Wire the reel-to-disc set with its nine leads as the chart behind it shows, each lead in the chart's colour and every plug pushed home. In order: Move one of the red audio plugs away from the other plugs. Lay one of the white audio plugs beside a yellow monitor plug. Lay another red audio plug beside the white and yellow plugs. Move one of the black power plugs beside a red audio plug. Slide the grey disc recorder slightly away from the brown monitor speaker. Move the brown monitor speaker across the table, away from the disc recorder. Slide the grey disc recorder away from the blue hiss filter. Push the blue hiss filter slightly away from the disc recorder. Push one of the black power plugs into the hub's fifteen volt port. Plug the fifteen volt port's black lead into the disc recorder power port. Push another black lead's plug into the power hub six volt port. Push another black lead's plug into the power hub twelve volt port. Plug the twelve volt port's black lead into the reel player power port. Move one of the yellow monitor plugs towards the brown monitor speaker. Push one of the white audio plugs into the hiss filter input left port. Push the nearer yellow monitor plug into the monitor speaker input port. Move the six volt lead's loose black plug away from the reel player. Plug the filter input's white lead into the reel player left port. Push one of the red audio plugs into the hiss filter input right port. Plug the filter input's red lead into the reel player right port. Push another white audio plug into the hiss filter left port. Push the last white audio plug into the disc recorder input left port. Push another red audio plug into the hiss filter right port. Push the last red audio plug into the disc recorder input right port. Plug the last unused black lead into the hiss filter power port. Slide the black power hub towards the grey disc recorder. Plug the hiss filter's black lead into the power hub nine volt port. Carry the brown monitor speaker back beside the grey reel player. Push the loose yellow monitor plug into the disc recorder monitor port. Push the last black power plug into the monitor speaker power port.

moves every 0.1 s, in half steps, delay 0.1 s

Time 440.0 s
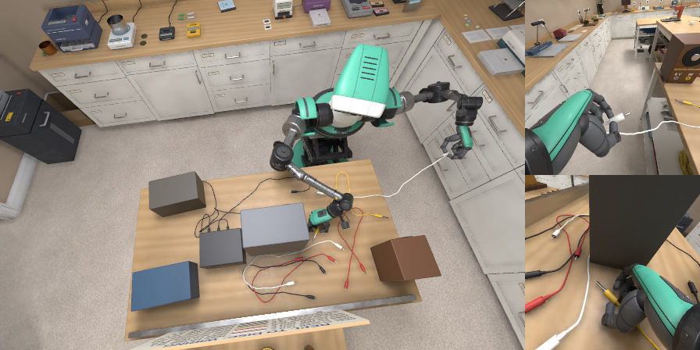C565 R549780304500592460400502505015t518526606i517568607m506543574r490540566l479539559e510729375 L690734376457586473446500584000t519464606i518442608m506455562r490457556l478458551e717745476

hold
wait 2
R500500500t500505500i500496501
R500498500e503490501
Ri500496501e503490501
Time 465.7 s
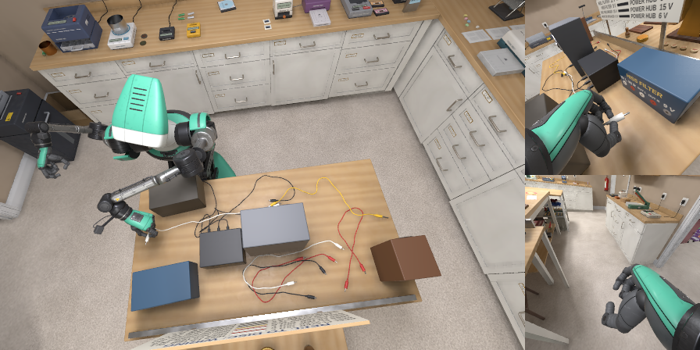C565 R252741367542588477452500412014t517526606i517568608m507543574r490540566l479539559e248769447 L370749292497594465400500509000t519464606i518443608m506455562r490457556l478458551e415708359

L578536494503478501500e545508498
L574544489503480501500e541516495
L571552487502482499500
L568552486499484498500
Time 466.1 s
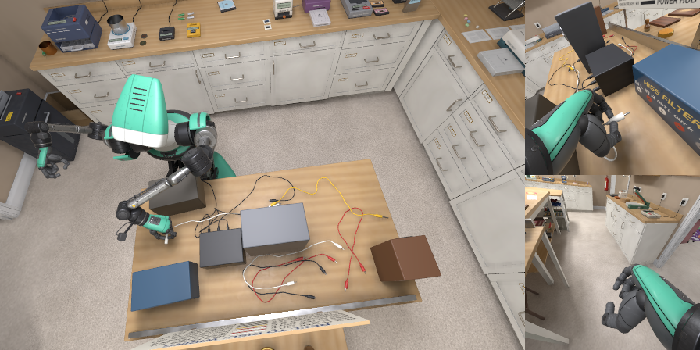C565 R252741367542588477452500412014t517526606i517568608m507543574r490540566l479539559e248769447 L387757291502594466400500493000t519464606i518443608m506455562r490457556l478458551e425708360

L565552484500484500500
L558546479500486500500
L546538475500490500500
L529524476500494500500
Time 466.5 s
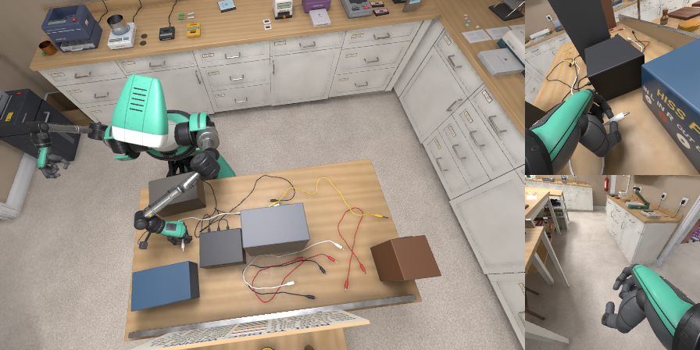C565 R252741367542588477452500412014t517526606i517568608m507543574r490540566l479539559e248769447 L401768287506594466402500482000t519464606i518443608m506455562r490457556l478458551e432713358

L515512480
hold
hold
Lt501479485i506523481
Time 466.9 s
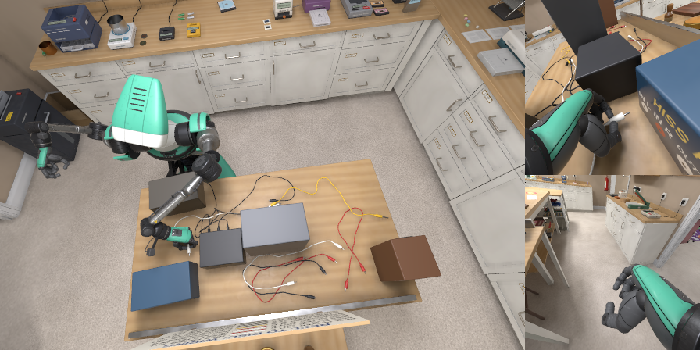C565 R252741367542588477452500412014t517526606i517568608m507543574r490540566l479539559e248769447 L405771283507594467402500479000t519464606i518443608m506455562r490457556l478458551e432716357

hold
hold
R512500488
R525500472500498500500
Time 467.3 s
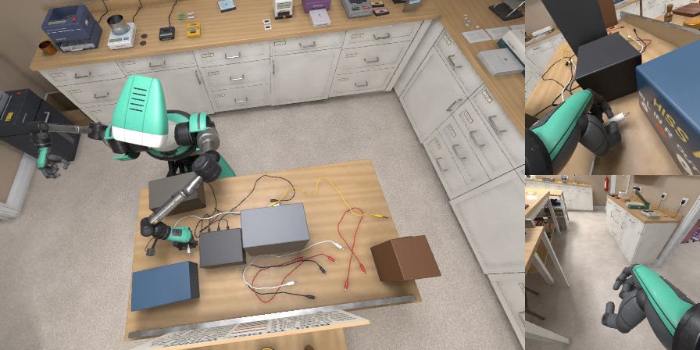C565 R252741367542588477452500412014t517526606i517568608m507543574r490540566l479539559e248769447 L405771283507594467402500479000t519464606i518443608m506455562r490457556l478458551e432716357

R544500450501496502500
R560500432501496502500
R568500422501496502500e465460456
R572500420501496502500e463458444
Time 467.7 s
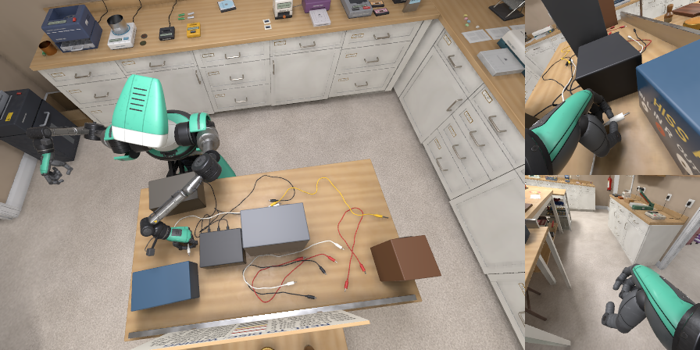C565 R261741357542588478454500411014t517526606i517568608m507543574r490540566l479539559e245765444 L405771284507594467402500479000t519464606i518443608m506455562r490457556l478458551e432716357

R574498420501496502500e462452434
R573500418501496502500e465448430
R573498418499496503500e470448417
R574500420499494503500
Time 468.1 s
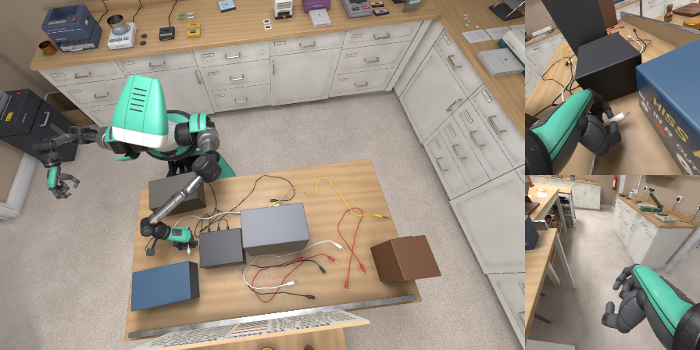C565 R278742339541589481458501409014t517526606i517568608m507543574r490540566l479539559e235752426 L405771283507594467402500479000t519464606i518443608m506455562r490457556l478458551e432716357

R572500420499496503500
R571500419501496502500
R573498418499496503500
R573498418499496503500
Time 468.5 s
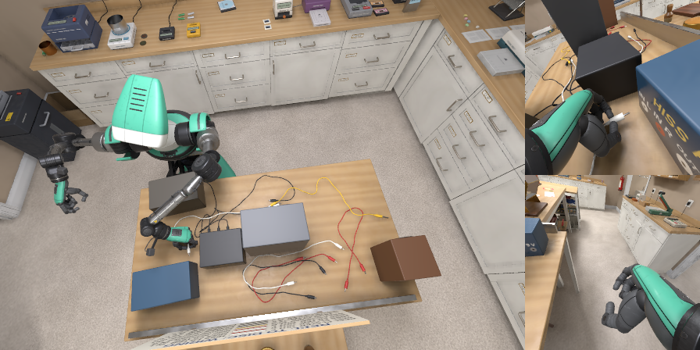C565 R291742324540590484461501408014t517526606i517568608m507543574r490540566l479539559e233744410 L405771283507594467402500479000t519464606i518443608m506455562r490457556l478458551e432716357

R573500418499496503500
R571500419501496502500
R571500419499496503500
R571500419499496503500e542472407
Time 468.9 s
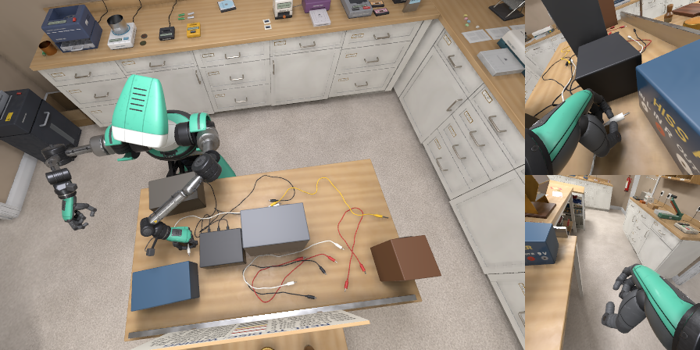C565 R308742305538591486464501407014t517526606i517568608m507543574r490540566l479539559e240736381 L405771283507594467402500479000t519464606i518443608m506455562r490457556l478458551e432716357

R574498420499496503500
R572496420498496501500
R571500419498496501500
R570500417499496503500
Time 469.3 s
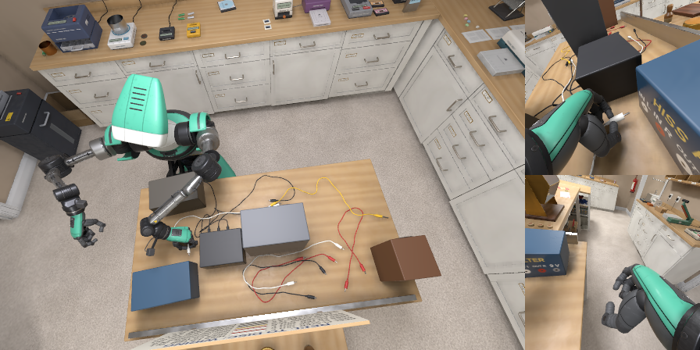C565 R321742291537592488468501405014t517526606i517568608m507543574r490540566l479539559e248732368 L405771284507594466402500479000t519464606i518443608m506455562r490457556l478458551e432716357

R571500419e571478434
R572500420499496503500
R571498419499496503500
R571498419499496503500
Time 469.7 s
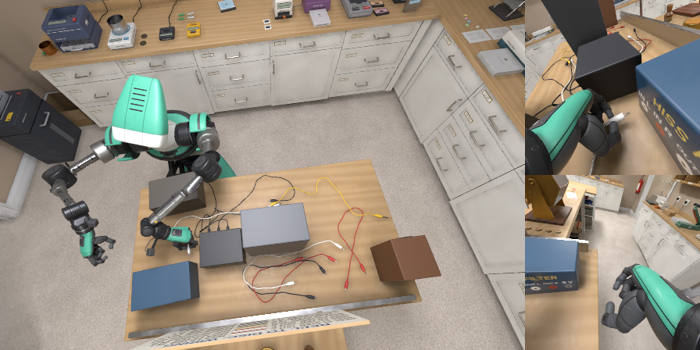C565 R338743272536593490471501404014t517526606i517568608m507543574r490540566l479539559e268728350 L405771283507594467402500479000t519464606i518443608m506455562r490457556l478458551e432716357

R569500419499496503500
R569500419499496503500
R569500419
R568502422499498503500
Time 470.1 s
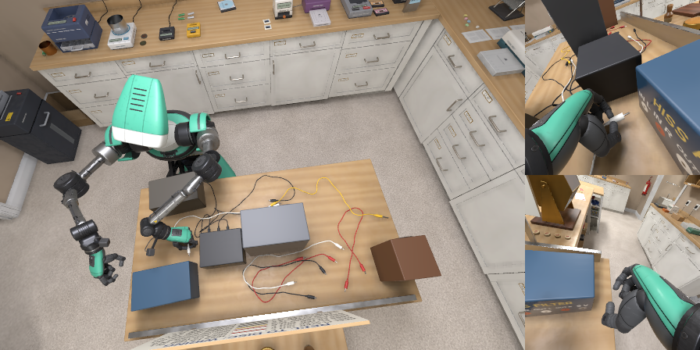C565 R353743255534594492475501403014t517526606i517568608m507543574r490540566l479539559e290726341 L405771283507594467402500479000t519464606i518443608m506455562r490457556l478458551e432716357

R557510436499498503500
R542520451498498501500
R522524471
R507522486
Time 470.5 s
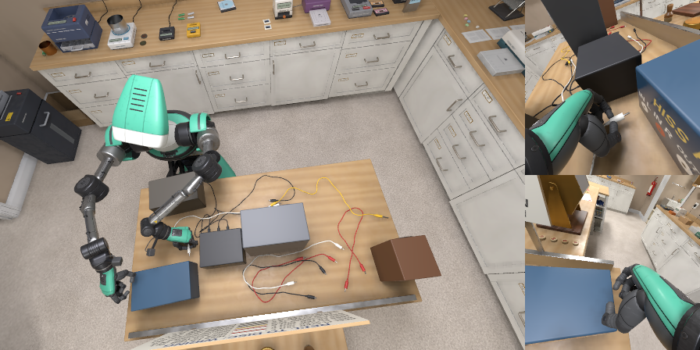C565 R364746244533594493477501403014t517526606i517568608m507543574r490540566l479539559e308726339 L405771283507594467402500479000t519464606i518443608m506455562r490457556l478458551e432716357

R498512495
R497502499498500501500
R498498501
hold
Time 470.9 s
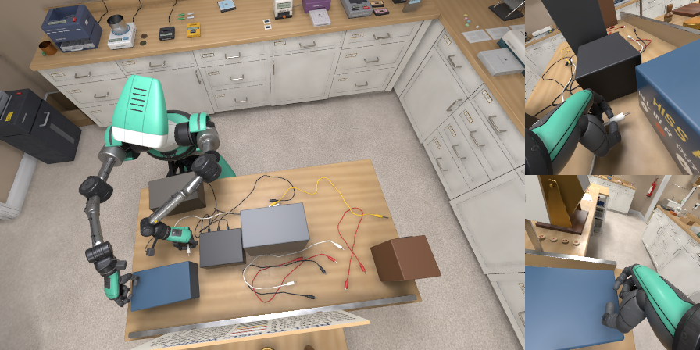C565 R365749242534594492477500403014t517526606i517568608m507543574r490540566l479539559e310728339 L405771283507594467402500479000t519464606i518443608m506455562r490457556l478458551e432716357

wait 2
R498500501
R498498501
R498498501
hold
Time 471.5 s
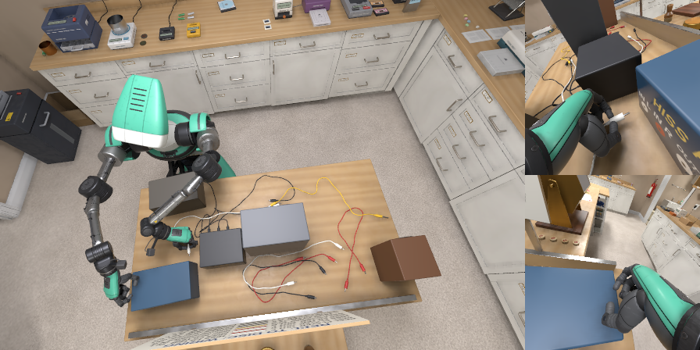C565 R365749242533594492477500403014t517526606i517568608m507543574r490540566l479539559e309728339 L405771283507594467402500479000t519464606i518443608m506455562r490457556l478458551e432716357

hold
R500502500
R500508500
R500512500
R498514501
R498514501
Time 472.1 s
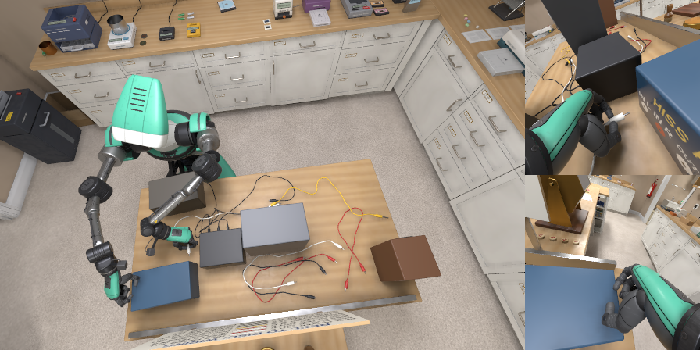C565 R365750242533594492477500403014t517526606i517568608m507543574r490540566l479539559e309728339 L405771283507594467402500479000t519464606i518443608m506455562r490457556l478458551e432716357

R499516503
R500518500
R500520500t499499501
R499522498i500499501
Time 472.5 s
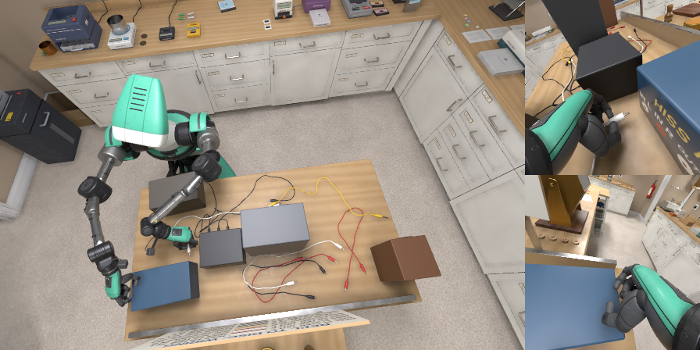C565 R365751242534594491477499403014t518527605i518569607m507543574r490540566l479539559e308729339 L405771284507594466402500479000t519464606i518443608m506455562r490457556l478458551e432716357

R499522498
Rt499502501i500497500r500500499
Rt499505500i500494499m500500497r500500497l501501498
Rt499506499i500493498
Rm500500497r500500497l501501497
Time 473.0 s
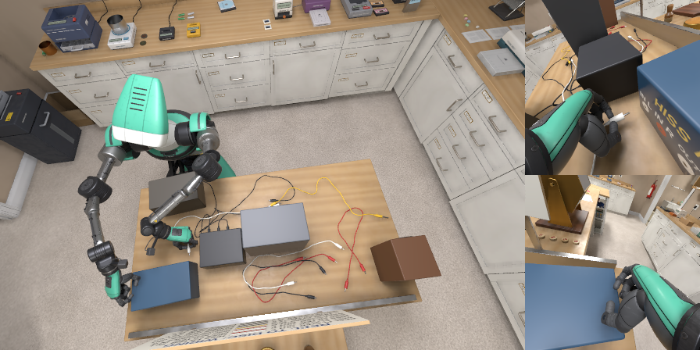C565 R365751243534594491477499403011t519529605i518566606m507543572r490540564l479539558e307729339 L405771284507594466402500479000t519464606i518443608m506455562r490457556l478458551e432716357

Rt499503500i500497500m500500497r500500497
R498520495t499500501i500500501m500500497r500500497l500500498 L501500493
R498522495t499499502i500502502m500500497r500500497l500500498 L501500488
R499524494m500501498r500501498 L500502485502502499500
